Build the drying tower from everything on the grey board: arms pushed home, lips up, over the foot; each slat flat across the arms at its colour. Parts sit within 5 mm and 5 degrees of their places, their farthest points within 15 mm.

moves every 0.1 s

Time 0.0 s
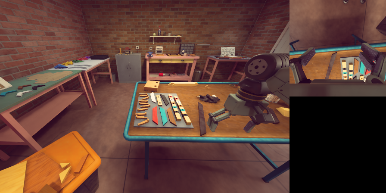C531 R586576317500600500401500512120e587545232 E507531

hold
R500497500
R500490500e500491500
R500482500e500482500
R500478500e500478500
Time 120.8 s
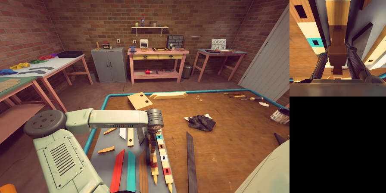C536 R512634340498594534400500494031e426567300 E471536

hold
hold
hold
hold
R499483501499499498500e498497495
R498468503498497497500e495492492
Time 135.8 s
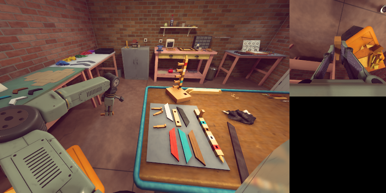C535 R441617369474597496513500401016e422551289 E471536

B503527510
B502520507
B502513505
hold
hold
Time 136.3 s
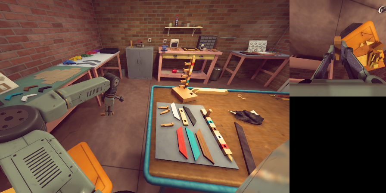C535 R441617369475597496513500401016e422551288 E471536

hold
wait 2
R500500500
hold
hold
R517499499503497497500
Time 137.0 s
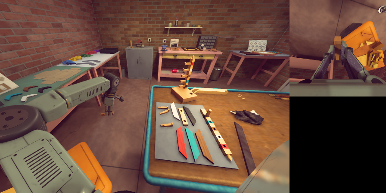C536 R441617369474597496513500401016e422551289 E471536

R536499498506494494500
R547499497508492492500
R552499497509491490500
R554499497510491490500
R553498497509491490500
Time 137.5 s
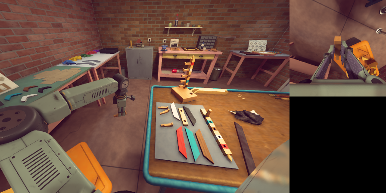C536 R463617368486599507527510404016e422552289 E471536

R555498497509490489500
R553499497510491489500
R553499497510491490500
R554499497510490490500
R554498498511491489500
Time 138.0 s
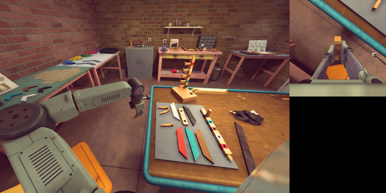C535 R493616367502597524546521414016e424552293 E471536

R553498498511491489500
R553499497511490490500
R552499497511491490500
R554499497511491489500e521503524
R554499497511490489500e525505528
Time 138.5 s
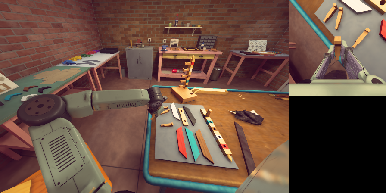C535 R525615365514587547567527431016e433552303 E471536

R553500497512490490500
R552499496512490490500
R554498496512490489500
R553499497511491489500
R552499497511491490500
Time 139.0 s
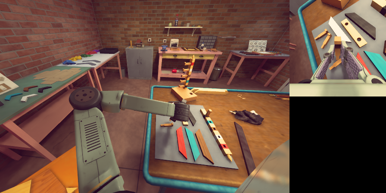C536 R555615364519571568583525450016e454556321 E471536

R552498497511490490500
R552498497511491490500
R553498496511491490500
R552497496511491490500
R552497496511491490500e566509506
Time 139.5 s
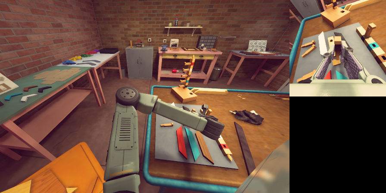C536 R584614362517551584594517471016e488563333 E471536

R552498496511492490500e568497498
R553497496511492491500e572490490
R551497496510492491500e570487483
R550500496510492491500e566492479
R536510498507494493500e552499480
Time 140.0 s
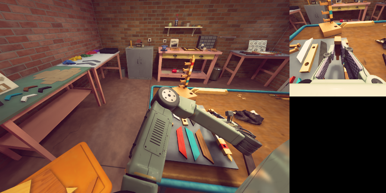C535 R612613360509531595599504489016e526560327 E471536

R522519499504497496500e535506486
R509515500502499498500e515506494
hold
hold
hold
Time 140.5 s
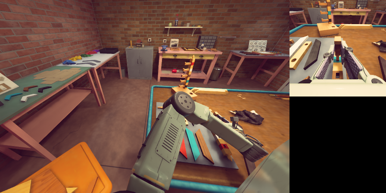C536 R619618359508526596600500492016e536562323 E471536

R500501502
R500502502
R500503501
R500504500
R500506500499500500500
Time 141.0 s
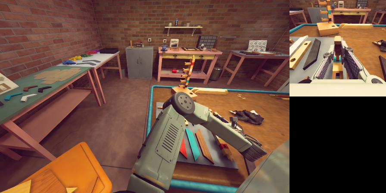C536 R619619360508526596600500492016e536563323 E471536

R500508500
R500511500498500500500
R500515500497500501500
R500521500
R500523500
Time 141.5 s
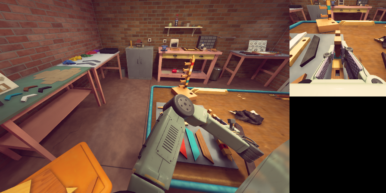C535 R619625360508528596600500492016e537567323 E471536

R500515500
R500513500
hold
hold
R500505500498501500500
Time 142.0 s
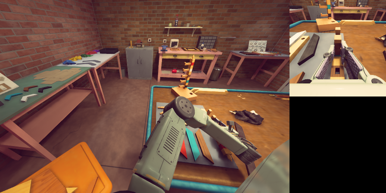C535 R619627360507527596600500492016e538568323 E471536

R500501501499501500510
R500500501499500500509
hold
hold
hold
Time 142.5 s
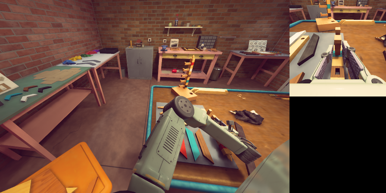C535 R619627360508528596600500492025e537568323 E471536

hold
R500494489496502503500
R499489479493504506500
R499489480490505508500
R500493485487506509500
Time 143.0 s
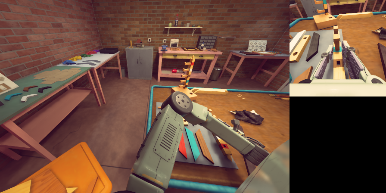C535 R618623353511540591599508485025e534563324 E471536

R501495488485507510500e488484502
R501496490485507510500e489485501
R501496491486506510500
R500497491486506510500
R499497493486507510500
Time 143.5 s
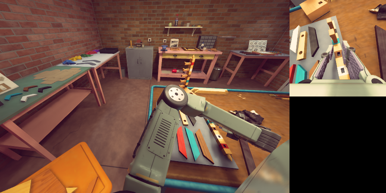C536 R619621348511563577594519471025e529556324 E471536

R498497494486508510500
R495497497486508510500
R492497500487509510500
R488498503488510510500
R484498506488511510500
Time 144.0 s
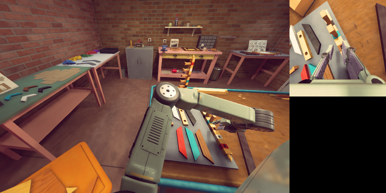C536 R614619347508583555581526448025e522554326 E471536

R479497511488512510500
R475497516490513509500
R471498520491514508500
R465498525492515508500
R461498530493515507500
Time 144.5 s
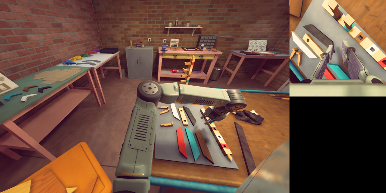C536 R598618357506593537560527424025e507554330 E471536

R459498533494515506500
R458499534494516506500
R459499533494515506500
R459500534494514507500
R459501535493514508500
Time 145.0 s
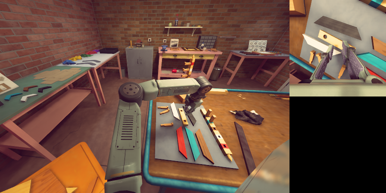C535 R575617376503597524533522408025e489557331 E471536

R459502536492514509500
R461502535492513510500
R462503535492512512500
R465505534491511513500
R467507533491511513500
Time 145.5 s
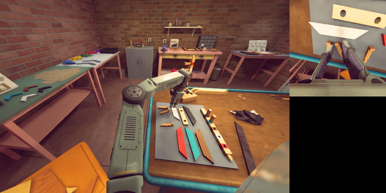C536 R554619395487599507508509401025e491560332 E471536

R470508532492510513500
R476516525494507511500
R485522515496505507500
R492515508499503504500
hold
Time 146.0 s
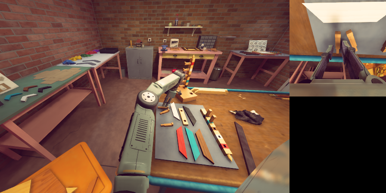C536 R544627405474597500497499400025e505567333 E471536

R501500500
hold
hold
hold
R500507500
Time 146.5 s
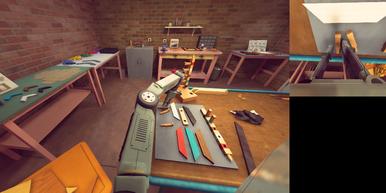C536 R545627405474597501496500400025e505567333 E471536

R500515500
R500518500
R500517500
R500509500
hold
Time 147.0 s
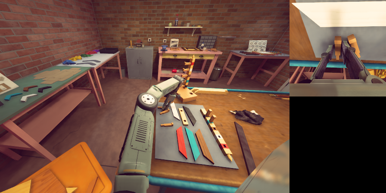C536 R545634405474597501497500400025e504571334 E471536

hold
R500500500500500500475
hold
hold
hold
hold
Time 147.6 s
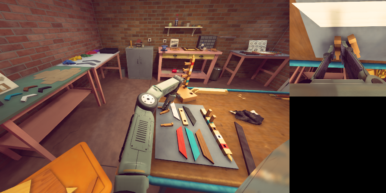C536 R545634405474597501497500400016e504571334 E471536

hold
hold
hold
R501485503501498498500
R502472506503496496500
R503471511507492493500
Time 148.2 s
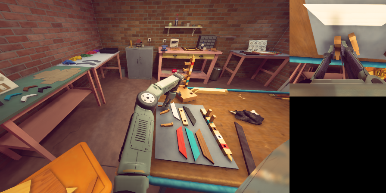C536 R545628406477597502500502400016e504568333 E471536

R504479514509489491500
R504486516509489490500
R504490515510489490500
R506492512510488490500
R508493508510488490500
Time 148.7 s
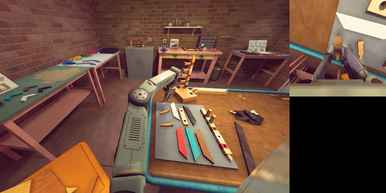C536 R548620414492598517523518404016e496564333 E471536

R511494501510489490500
R514494494510489489500
R518493488510488489500
R520494483510488490500
R522495477509488490500
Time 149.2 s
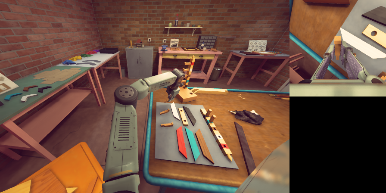C536 R556617410505593536548529417016e482560331 E471536

R524495472509488490500
R526494468509488490500
R528495465509488490500
R530495462509488490500
R530495460509489490500e508494500
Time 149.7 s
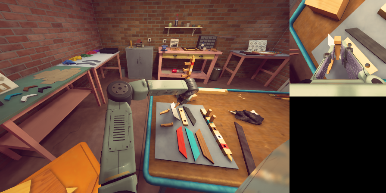C536 R571614392512583554570532437016e479553329 E471536

R531495460510489490500
R531496461510488489500
R531497462510489489500
R531497463510489490500
R530497466511489490500
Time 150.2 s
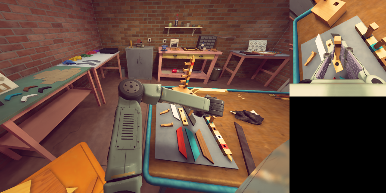C536 R586612372514570570586527456016e491552330 E471536

R530498468511490489500
R530499471511491489500
R530500474512492489500
R529501477513492489500
R528501479513492489500
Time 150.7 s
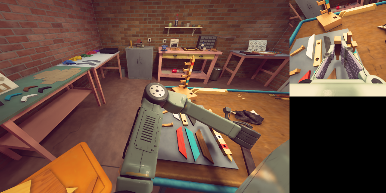C536 R605611355512547588597514479016e515557329 E471536

R528503480513493489500e548509487
R527506481512493490500e549500481
R521514485510495492500e544497479
R513521490506497495500e531504485
R506516496e516507493
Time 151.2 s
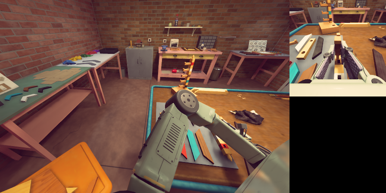C535 R617617346508526596600501492016e539560321 E471536

R502505499500499499500
hold
R500500500500500500500
hold
R499502500e501498499
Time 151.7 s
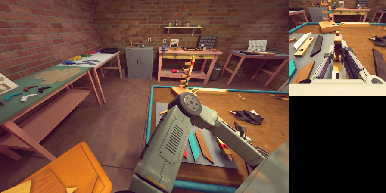C536 R618619346507526596600500492016e540561320 E471536

R499505499e503495497
R500507499e504495496
R500508500499500500500e503497497
R500511500498500501500e502501499
R500515500497500501500
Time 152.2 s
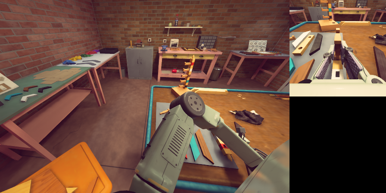C535 R618622346508527596600500492016e542559319 E471536

R500520500
R500522500
R500515500
R499513500
hold
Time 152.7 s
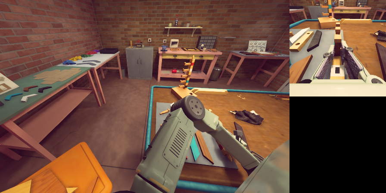C535 R618628346507527596600500492017e544563319 E471536

hold
R500504500498500501500
R500501500499500500510
R500500500500500500509
hold
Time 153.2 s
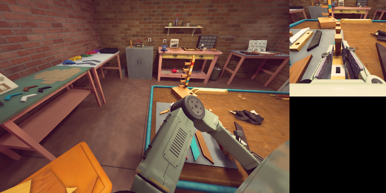C536 R618627346508526596600500492025e543563319 E471536

hold
hold
hold
R498493488496502502500
R496487476493504504500
R494486474490506506500
